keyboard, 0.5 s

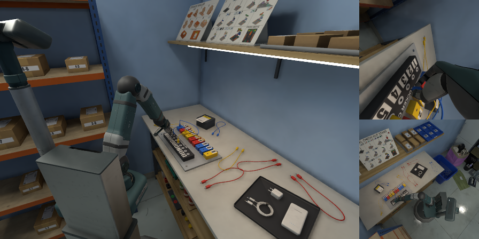R -64 667 1097, 57 81 12, -30 6 95, 1, tips 15 37 124, 16 60 125, 7 45 62. Base. Camera 742, -1 45 89, 100 3 0

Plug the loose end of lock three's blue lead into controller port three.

> d1 e6 j6 x1
